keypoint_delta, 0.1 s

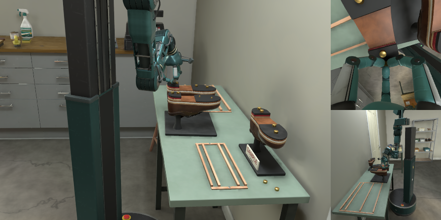R 47 466 1473, 0 100 0, -70 0 -72, 9, tips 0 -12 136, 11 6 137, -12 7 137. Base. Camera 657, 1 39 92, 100 -3 0

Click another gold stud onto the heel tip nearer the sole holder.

R501498500503500504497500498t500520482i474485472m526485472 B500500500
